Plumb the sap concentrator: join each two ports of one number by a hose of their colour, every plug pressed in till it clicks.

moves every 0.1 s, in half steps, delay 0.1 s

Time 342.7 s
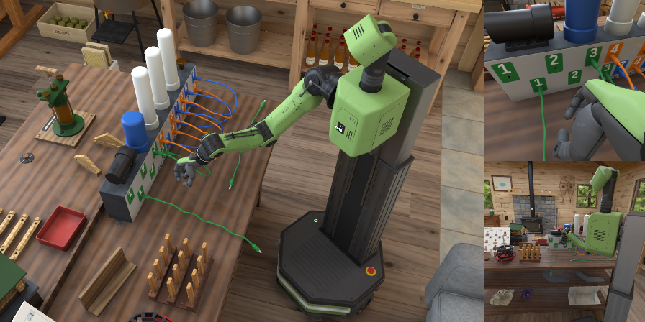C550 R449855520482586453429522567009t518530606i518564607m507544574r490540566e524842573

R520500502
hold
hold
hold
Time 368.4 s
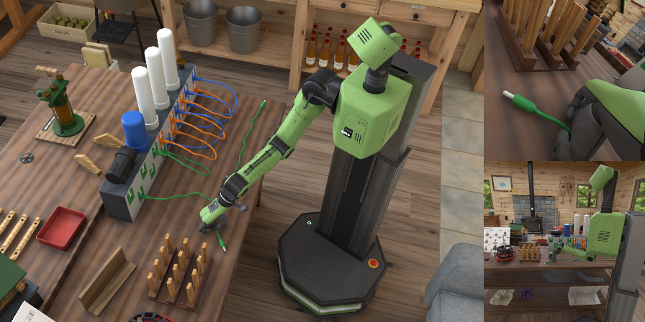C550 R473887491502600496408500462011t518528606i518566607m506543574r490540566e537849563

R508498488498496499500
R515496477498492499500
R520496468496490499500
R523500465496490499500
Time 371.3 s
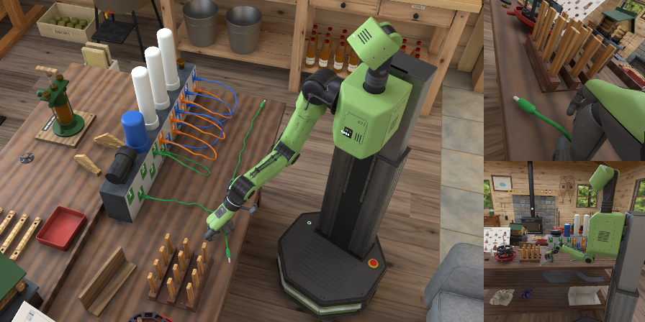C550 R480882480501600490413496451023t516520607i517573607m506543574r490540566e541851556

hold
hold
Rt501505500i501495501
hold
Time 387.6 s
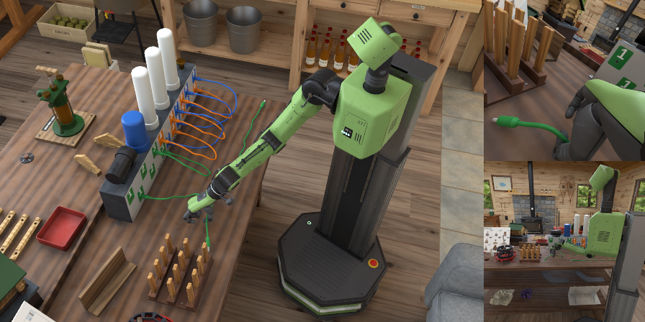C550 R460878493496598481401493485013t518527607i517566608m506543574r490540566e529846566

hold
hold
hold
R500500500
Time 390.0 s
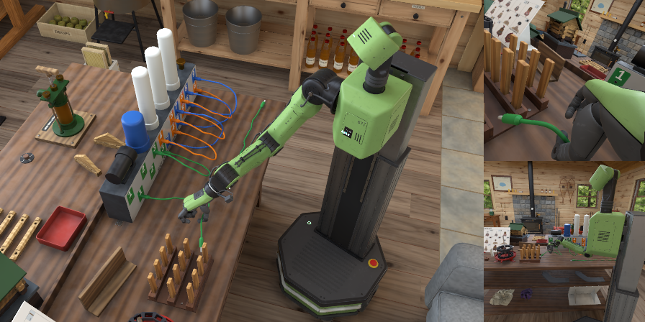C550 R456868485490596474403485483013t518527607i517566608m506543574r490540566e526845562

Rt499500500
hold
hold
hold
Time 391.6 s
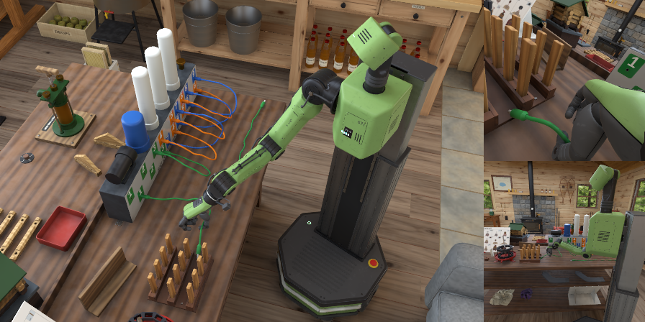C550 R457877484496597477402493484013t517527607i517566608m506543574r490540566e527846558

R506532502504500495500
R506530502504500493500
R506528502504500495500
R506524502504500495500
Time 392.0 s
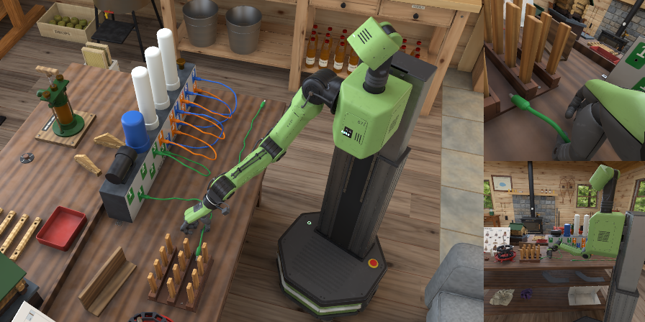C550 R458884484501598479401497484013t517527607i517566608m506543574r490540566e528846557

R505520504
R504514501503500497500
R504510499
R502504499
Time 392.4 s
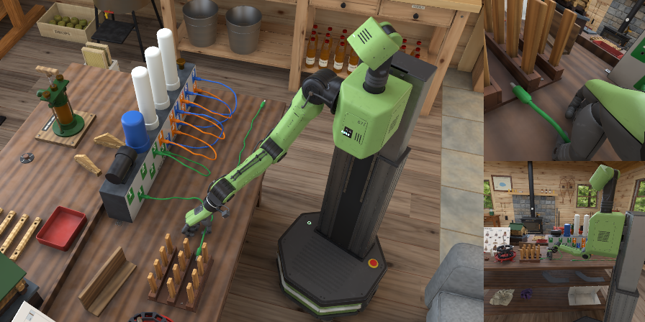C550 R459888484503598481401500483013t517527606i517566608m506543574r490540566e529847555

hold
hold
Rt500490501i499509500
R502500501t498483506i497520507
R504500501t497473514i497533516
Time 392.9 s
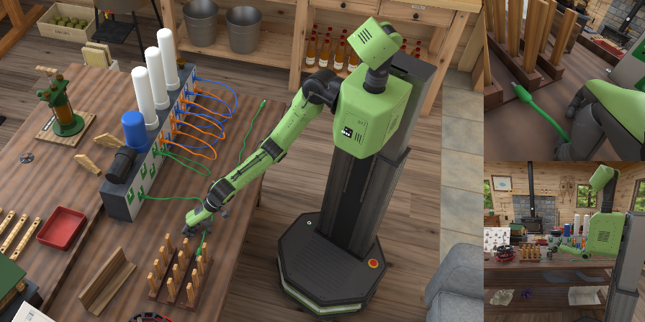C550 R459888484503598481401500483018t517524606i517570608m506544574r490540566e529847555

R503502503499500502500t496468515i499527516
R505514506500500500500t497475511i501519511
R503530503501500496500t500485504i502510502
R508536507t501486500i500496501
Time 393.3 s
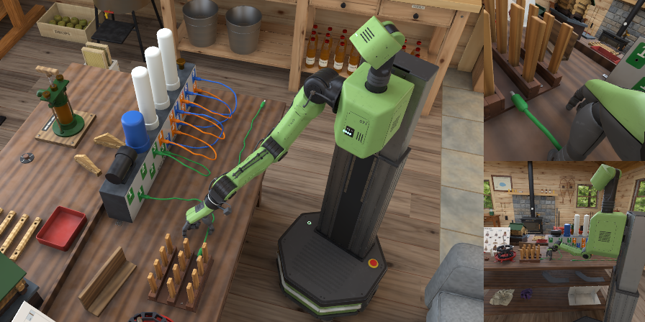C550 R460883483501598479402498483053t514503625i516599625m506544574r490540566e529846554

R508534515i499495500
R505528520499500502500
R500522523496500505500t504494499
R497514524496500507500t502514502i501483502m500500499r500500499
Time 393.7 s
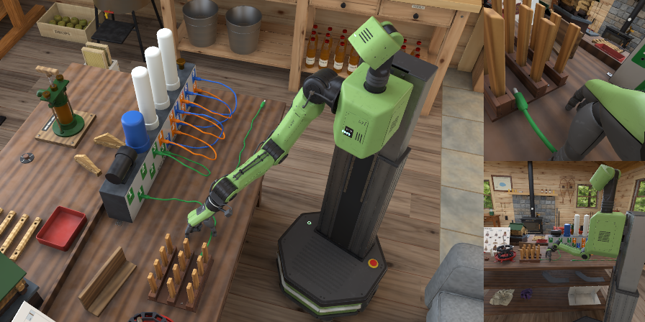C550 R462883482504598480402500482059t514495624i515595625m506544574r490540566e530847554

R496508522t501537500i502465499m500500497r500500497
R495502517498500506500t501553495i503452492
R494500513496498505500i503462491m500500497r500500497
R493502510t497488498i499528501m500500502r500500502
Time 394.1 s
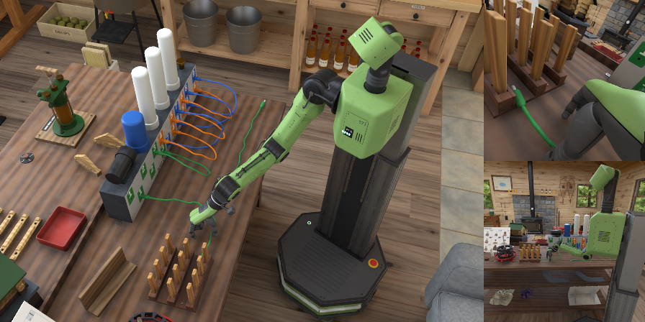C550 R464883483502598478402498482009t518526625i517556622m507544571r490540563e531848557

R496496505t498464502i497542506
R503492503497500503500t498458501i498540503
R506498502t498471497i500514499m500500502
R504496499498500501500t498483496i500503499
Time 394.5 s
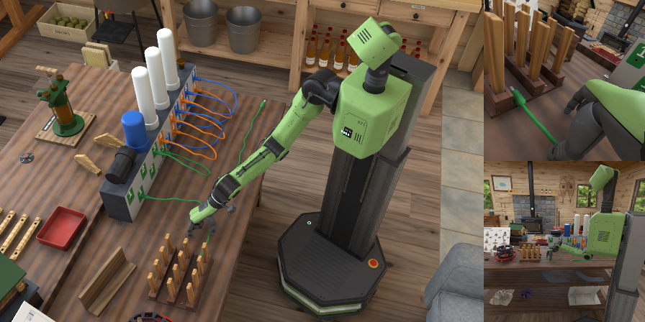C550 R463882484500597476402496482048t516504625i515590626m506544573r490540565e531848559

R505490497497498503500t501500500i500499500
R509480497494498505500t502508502
R510468495494498507500t501510502
R511462491492496506500t499506501
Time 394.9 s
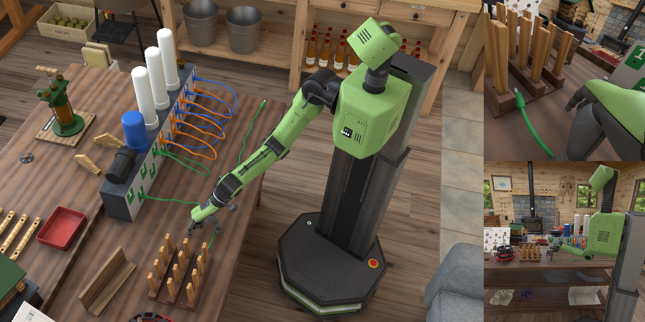C550 R464879483498596473402493481057t516496624i515593625m507543575r490540566e533848561

R508462488492496506500
R505476491
Rt500501500
hold
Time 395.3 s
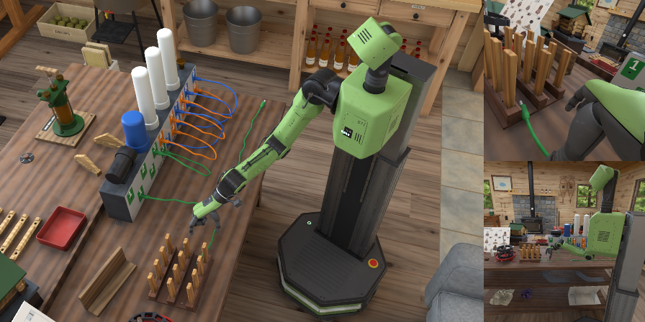C550 R466873481495595469403488479053t515500624i515593625m507543575r490540566e533848561

hold
hold
R505474512500496508500t500502500i500495497
R510446524498494514500t500507495i500486484
R514420531498490522500t500511488i500487483
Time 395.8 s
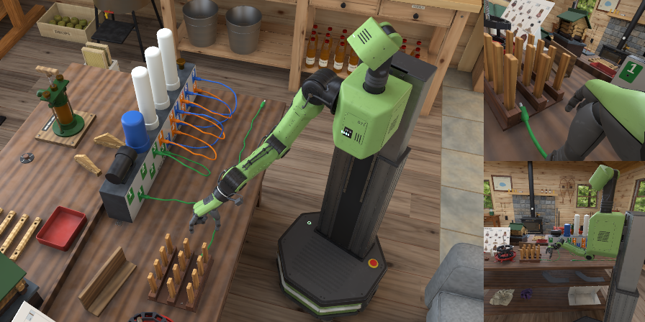C550 R466870483492595469404485478049t515502624i515589624m507543575r490540566e533848562

R514408531497490524500t501512483i501490486
R516404524493488525500t501509486i502491495
R517406513489490524500t501511492i501490499
R516416501486490519500t500510497i501489500
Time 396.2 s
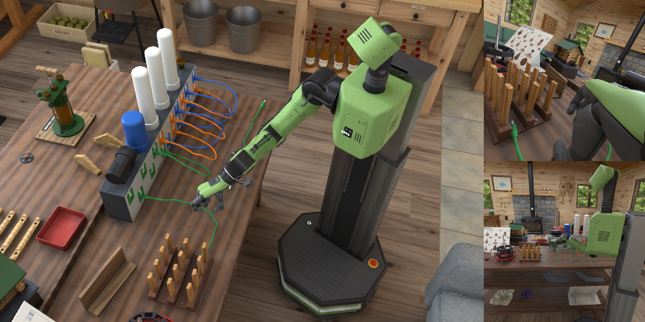C550 R468851488479591464409468472027t516516608i517573608m507543575r490540566e530845574

R514432494487492515500t501512499i500495500
R508460494491496508500i501496500
R503484497t500501499i501495498m500500498r500500499
Rt500496500i500498500m499500500r500500501
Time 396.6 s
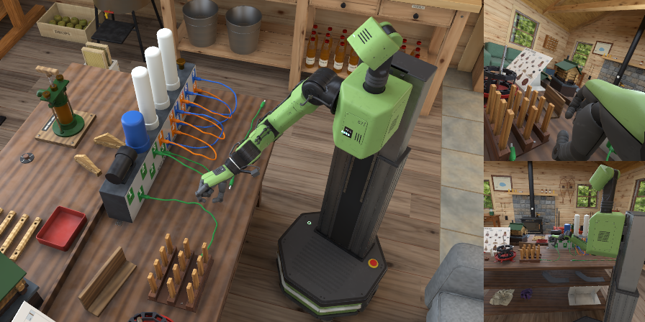C550 R470839487473586457414458471011t517529606i518565608m507543575r490540566e526842578

Rt500499500
Rt501502501m500500501r500500501
Rt501504500
Rt500506498i501494497m500500499r500500499 B500500503
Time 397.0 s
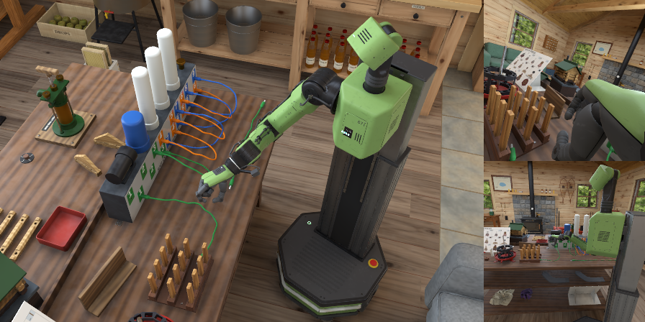C550 R470839487473586457414458471011t518528606i518564608m506543574r490540566e526842578

Rt500502500i500501500m500501500 B500500512
Ri500501500m500501500 B500500527
R501500498m500500501 B500500542
R501500496i500501501r500500501 B500500555
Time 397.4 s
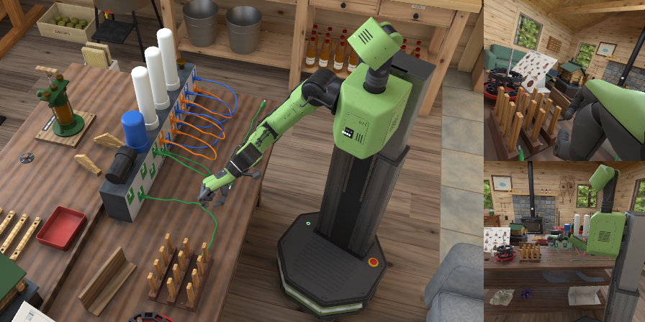C550 R473839481475586455415458467008t518531606i518564607m506544574r490540566e525842576

R501500496 B500500564
B500500572
R501500498 B500500577
B500500579
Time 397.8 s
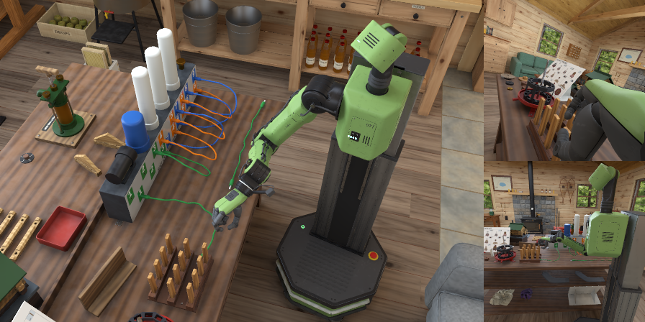C550 R488839456484586452423458452009t518530606i518564608m506543575r490540566e521843560

B500500579
B500500576
B499500570
B499500560
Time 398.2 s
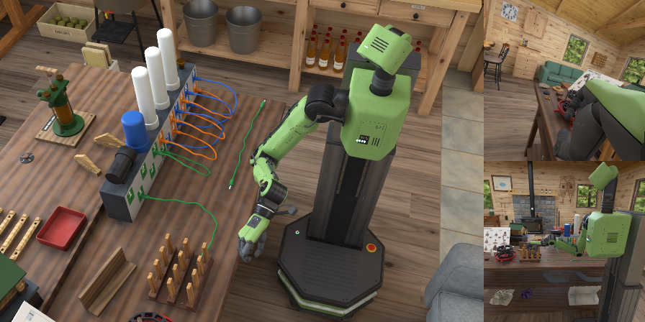C550 R513839429496586449437459434009t518530606i518564608m506543575r490540566e520843536

B500500549
R500500503 B500500536
R499500501 B500500521
B501500508
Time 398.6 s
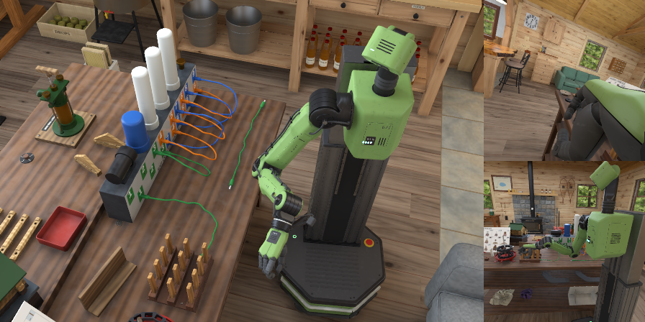C550 R526839419502586449445459428009t518530606i518564608m506543575r490540566e522842526

R498498504 B507500501
R498500501 B515500499
B526500499
B537500498
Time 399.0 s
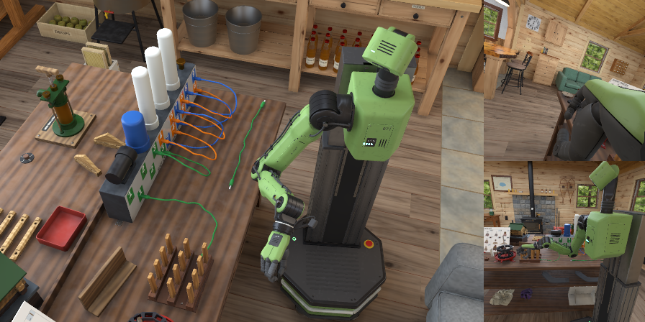C550 R526839416502586449445458428009t518530606i518564608m506543575r490540566e521842524

B547500498
B554500498
B560500498
B565500498
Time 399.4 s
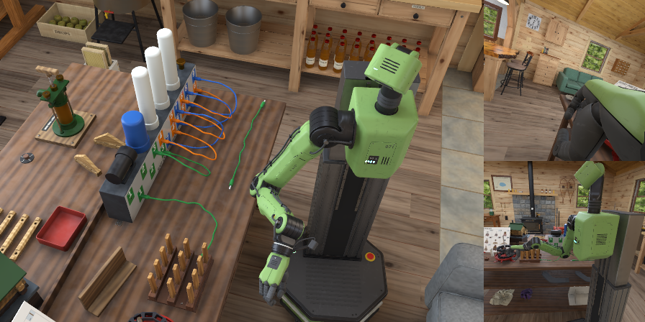C550 R524839393502586449445458428009t518530606i518564608m506543575r490540566e519842500

B569500498
B572500499
B573500499
B572500499
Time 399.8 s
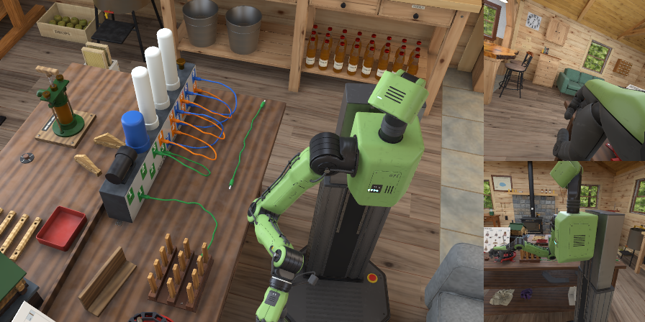C550 R521839368502586449444458428009t518530606i518564608m506543575r490540566e517842479

B569500500
B565500500
B560500500
B553500499
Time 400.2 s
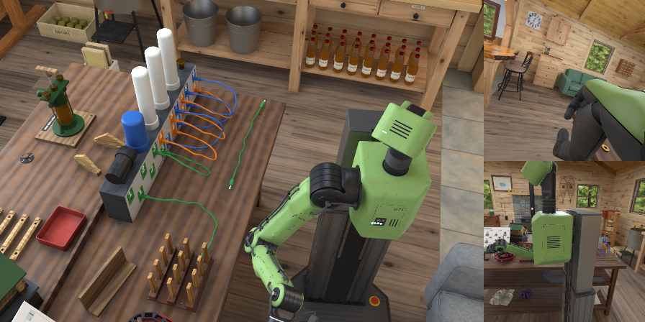C550 R519839337502586449444458428009t518530606i518564608m506543575r490540566e515842444

B545500500
B536500500
B527500500
B516500499
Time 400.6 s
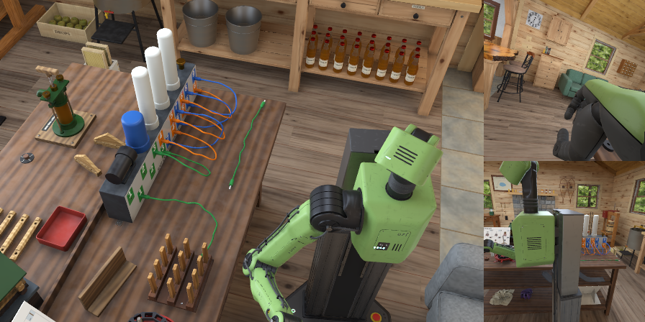C550 R517839321502586449444459428009t518530606i518564608m506543575r490540566e513842428

hold
R501498504 B500500495
B499500487
B500500476
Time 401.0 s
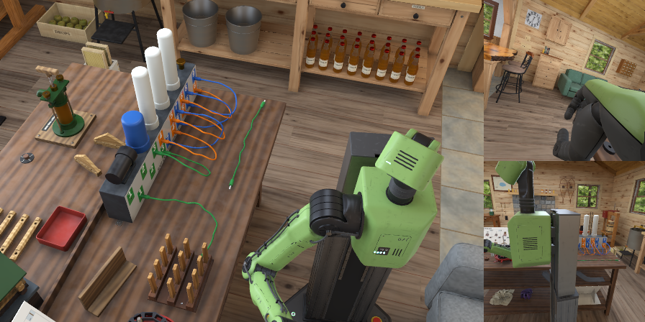C550 R515839322501586449443458429009t518530606i518564608m506543575r490540566e513842429

R499502498 B500500467
R497500500 B500500458
B500500449
B500500441
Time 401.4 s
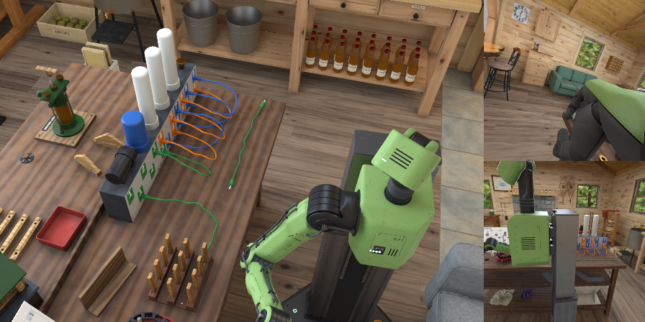C550 R504839330496586449437458435009t518530606i518564608m506543575r490540566e512842436

B500500435
R500500500 B500500429
R499500502 B501500423
B500500419
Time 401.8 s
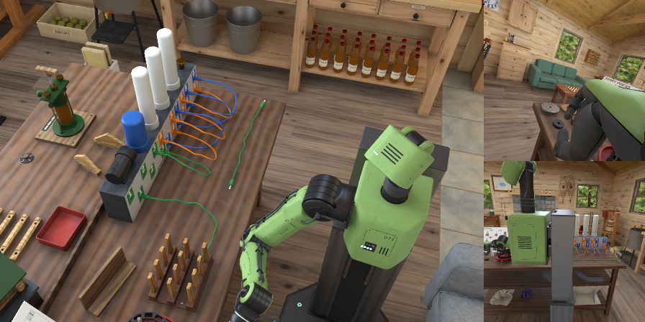C550 R481839354485586451424458450009t518530606i518564608m506543575r490540566e512842457

B500500416
B500500414
B501500413
B500500413
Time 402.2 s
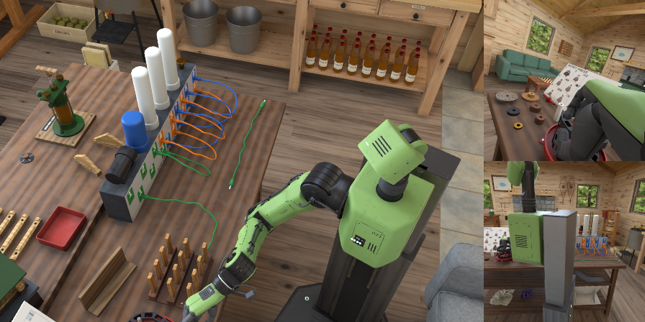C550 R465839382475586455415458467009t518530606i518564608m506543575r490540566e516842473

B500500414
B500500416
B500500419
B500500424
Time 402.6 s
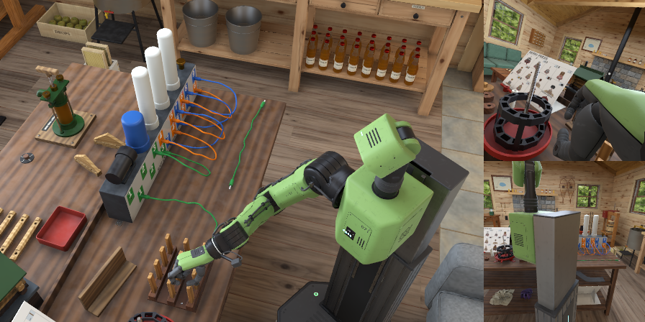C550 R453839420464586464410458491009t518530606i518564608m506543575r490540566e528842497

B500500429
B500500435
B500500442
B500500451
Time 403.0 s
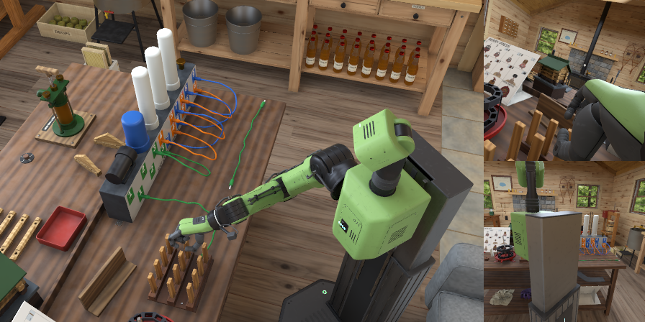C550 R451839449458586471410458509009t518530606i518564608m506543575r490540566e539842510

R500500498 B500500459
B500500468
B501500477
R500498498 B500500487
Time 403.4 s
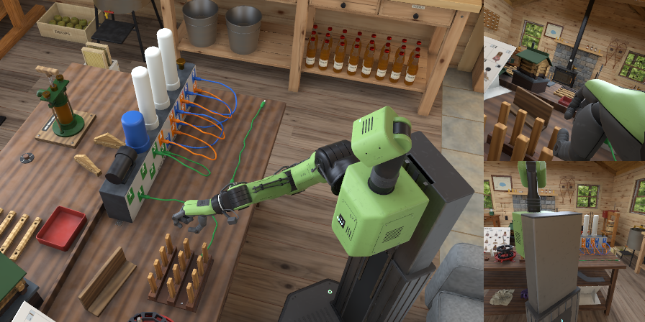C550 R452839463455586476411458517009t518530606i518564608m506543575r490540566e546842515

R499500496
hold
hold
hold
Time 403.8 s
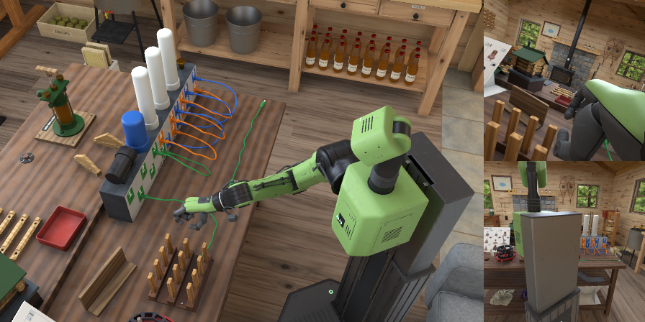C550 R453839464455586476411458518009t518530606i518564608m506543575r490540566e547842515

hold
R523502509500498500500
R543512516
R554550520497500488500
R550592519492508477500
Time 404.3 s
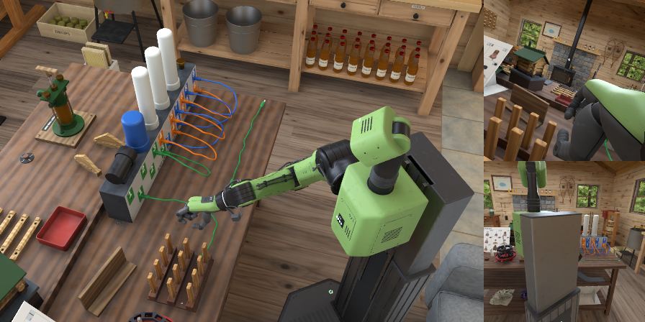C550 R458841466456586475410459517009t518530606i518564608m506543575r490540566e552840522

R540614513489512472500
R531612509489514472500
R524596507492514475500
R517576504493512481500
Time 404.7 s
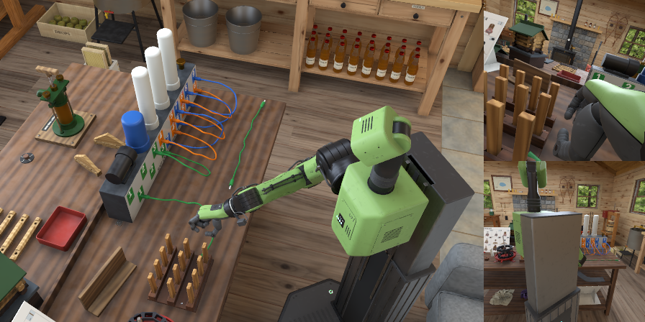C550 R466863469471591472406478527009t518530606i518564608m506543575r490540566e562843519

R509558502494510485500
R504546499497508488500
R500526500
hold
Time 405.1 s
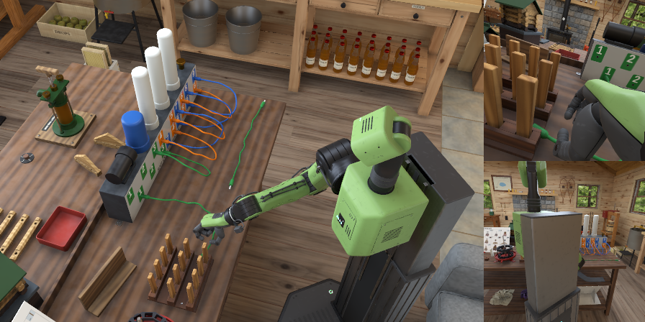C550 R468874469477593471407488533009t518530606i518564608m506543575r490540566e564845516

R500500500500500500500
hold
R500502498
R493516487501502494500
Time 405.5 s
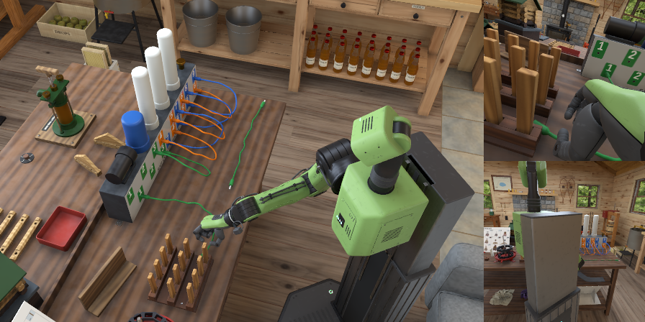C550 R468875469478593471407489534009t518530606i518564608m506543575r490540566e564845515

R486532475501502487500
R485540473503500485500
R490538482507498486500
R496532493505500488500
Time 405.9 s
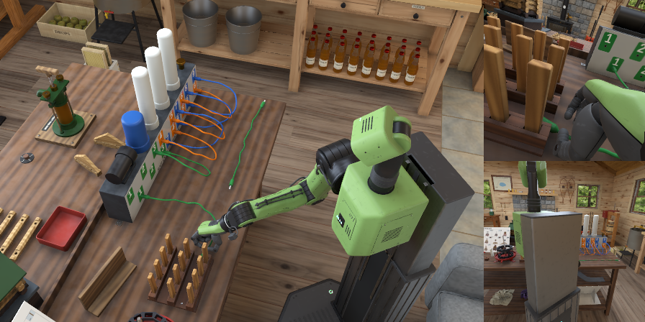C550 R466882465486595472406496534009t518530606i518564608m506543575r490540566e561849505

R500524498502502491500
R500514500
R500504500
hold
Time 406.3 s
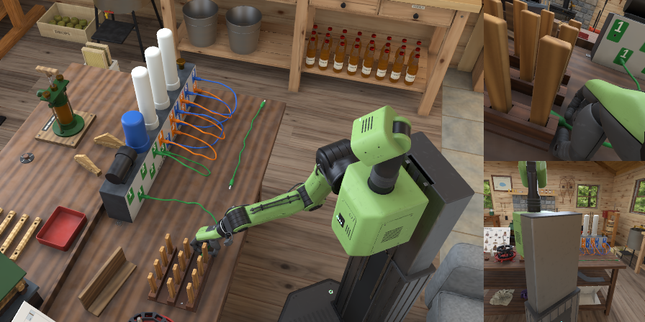C550 R466886465491596474406500535009t518530606i518564608m506543575r490540566e560850503

hold
hold
Rt500504500i500496500
Rt500505500i500495500
Ri500495500
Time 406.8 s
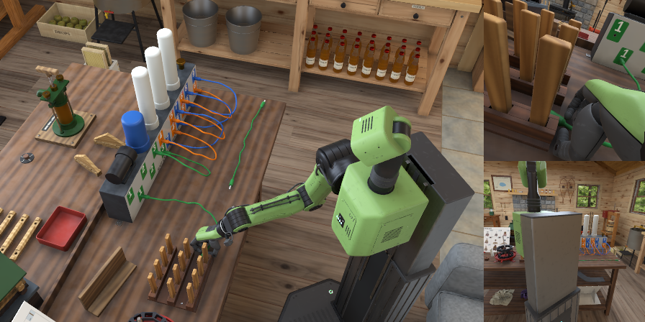C550 R466886465491596474406500535005t518533606i518562608m506543575r490540566e560850503

Ri501495500
Ri501495500
Rt500501500i501495500
Rt500502500i501494500
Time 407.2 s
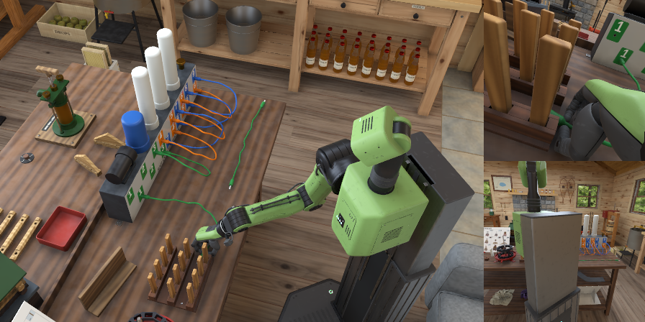C550 R466886465491596474406500535000t518535607i519557608m506543575r490540566e560850503

Rt500503500i500500499
Rt500504500
Rt500502498i500495497m500500499r500500499
Rt501507495i502489495m500500497r500500497
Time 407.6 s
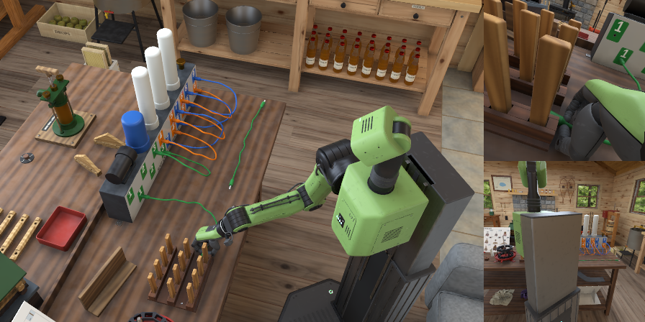C550 R466886465491596474406500535000t518537607i519557608m506543575r490540566e560850503

Rt501512492i503484491
Rt501514491i503484490m500500497r500500497
R503494505502500501500t501514491m500500497r500500497
R506488515505498503500m500500497r500500497
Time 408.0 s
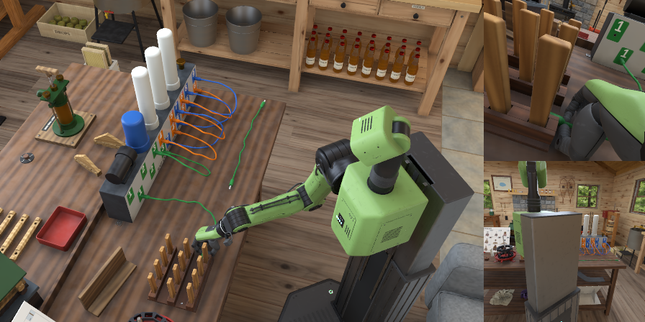C550 R466886465490596474406500535000t518537606i519554608m506543571r490541563e560850503

R510482524507496504500m500500497r500500497
R511476530510494506500m500500497r500500497
R514466534512492507500m500500497
R517456535514490509500m500500497r500501497
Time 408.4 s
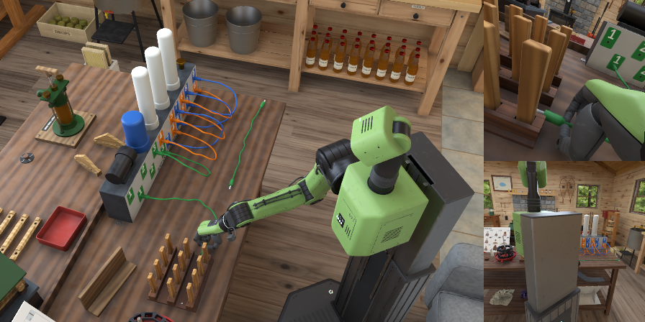C550 R468882470488597479405495532000t518537606i519554607m506544567r490541559e561848508

R516448531515488511500m500500497
R512446526515488511500
R508462515510492506500m500501498r500501499
hold
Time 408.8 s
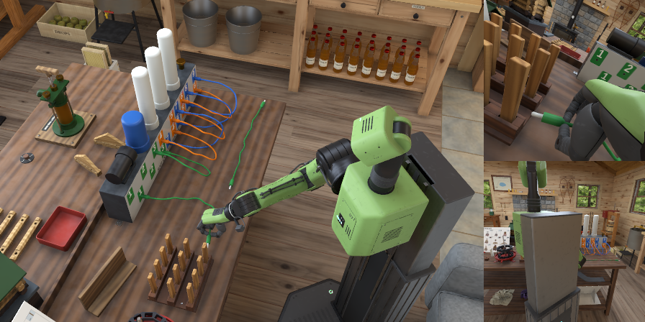C550 R471871477482598488404485523000t518537606i519553607m506544564r490542557e562842521

Rr500501499
Rm500501499
R498496500500498502500
R498476511507494504500
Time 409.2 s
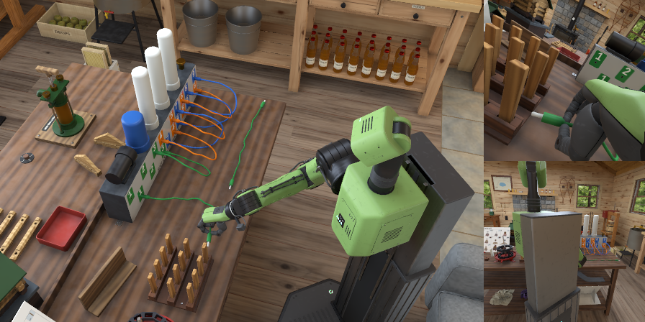C550 R470871477482598489404485523000t518537606i519553607m506545563r490543556e562842521

R495452524513494509500
R475436535511504512500
R450432541503520512500
R435446538491536506500
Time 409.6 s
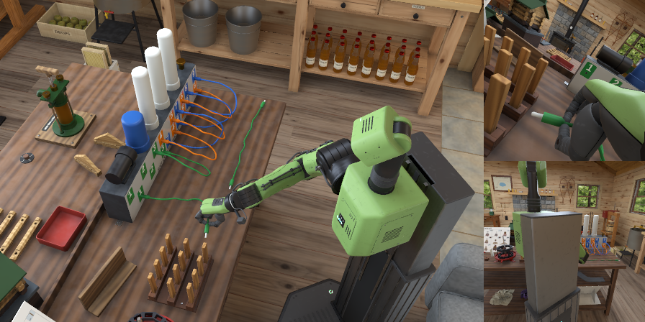C550 R467861482476597495405478522000t518537606i519553607m506545562r490543556e558837528

R435466530484546500500
R442480522478550495500
R447484519476550493500
R451490518475550491500
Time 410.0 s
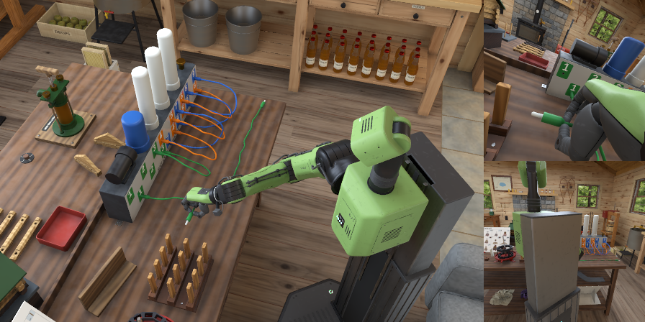C550 R453854488474596490420485557000t518537606i519553607m506545562r490543556e542837521

R453494517477550489500
R454498515477550489500
R456498515477550489500
R456500515479550489500
